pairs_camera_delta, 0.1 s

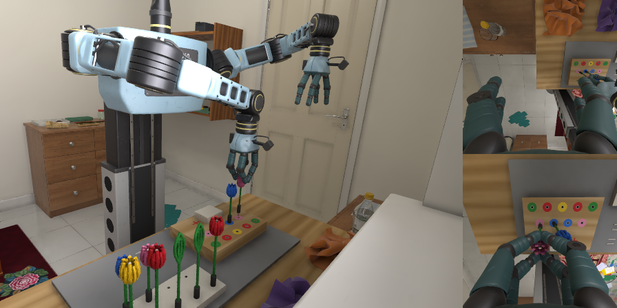R 31 67 834, -7 96 27, -64 16 -75, 0, tips 19 -4 131, 19 7 131, -19 5 131, -19 -5 131. L 261 -171 906, -7 96 27, -65 16 -74, 112, tips 19 66 131, 19 -66 131, -19 -66 131, -19 66 131. Base. Camera 465, 7 -96 -27

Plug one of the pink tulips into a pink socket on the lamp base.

R: position x=+1 y=+2 z=+2 thumb thumb_x=+0 thumb_y=+14 thumb_z=-7 index index_x=+0 index_y=-22 index_z=-12 middle middle_x=+0 middle_y=-23 middle_z=-13 ring ring_x=+0 ring_y=+23 ring_z=-13 | L: position x=+0 y=+0 z=+0 rotation rx=+0.0 ry=+0.0 rz=-0.1
